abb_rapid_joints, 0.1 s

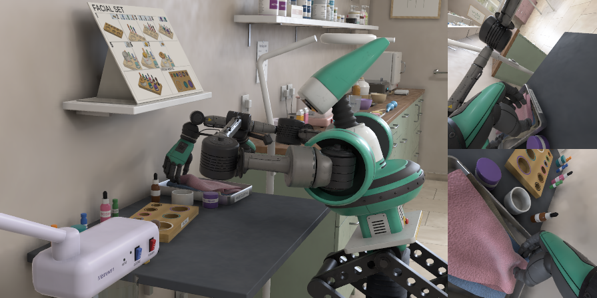R joints 106 29 -77 57 -93 76 120, 721 -194 835, 22 -38 -90, 19 92 -34, 28, tips 15 25 124, 21 68 125, 4 68 125, -13 67 122, -27 70 109. L joints 112 28 -82 111 90 -55 -16, 467 -107 901, 30 -9 -95, 11 99 -6, 30, tips 15 -24 125, 21 -70 126, 4 -69 126, -13 -70 122, -28 -72 109. Torso joints 112. Base. Camera -192 1761 1343, 35 -92 -18, -93 -36 2
T_ROB_R: MoveAbsJ [105.8,29.1,-77.2,56.7,-92.6,76.4,119.7], vmax, fine, tool0;
T_ROB_R: g_MoveTo 28.4;
T_ROB_R: Set_thumb [14.7,24.5,124.1];
T_ROB_R: Set_index [21.1,67.9,125.2];
T_ROB_R: Set_middle [4.2,68.0,125.4];
T_ROB_R: Set_ring [-12.8,67.2,121.7];
T_ROB_R: Set_little [-27.5,69.5,109.4];
T_ROB_L: MoveAbsJ [112.4,28.0,-81.7,110.9,90.3,-55.0,-16.2], vmax, fine, tool0;
T_ROB_L: g_MoveTo 30.4;
T_ROB_L: Set_thumb [14.8,-23.9,124.6];
T_ROB_L: Set_index [20.9,-69.6,125.7];
T_ROB_L: Set_middle [4.4,-69.1,125.6];
T_ROB_L: Set_ring [-12.8,-69.5,121.5];
T_ROB_L: Set_little [-27.7,-71.5,109.2];
Set_torso [111.9];
Set_base [0.0,0.0,0.0];

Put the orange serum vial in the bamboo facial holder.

T_ROB_R: MoveAbsJ [105.8,29.0,-77.2,56.5,-92.6,76.4,119.7], vmax, fine, tool0;
T_ROB_R: g_MoveTo 25.9;
T_ROB_R: Set_thumb [14.7,26.5,124.1];
T_ROB_R: Set_index [21.0,67.5,125.2];
T_ROB_R: Set_middle [4.2,67.0,125.3];
T_ROB_R: Set_ring [-12.9,67.5,121.7];
T_ROB_R: Set_little [-27.4,69.2,109.4];
T_ROB_L: g_MoveTo 30.5;
T_ROB_L: Set_thumb [14.9,-23.5,123.8];
T_ROB_L: Set_middle [4.4,-69.0,125.7];
T_ROB_L: Set_ring [-12.7,-69.3,121.5];
T_ROB_L: Set_little [-27.6,-71.2,109.2];
Set_base [-0.1,0.2,0.0];
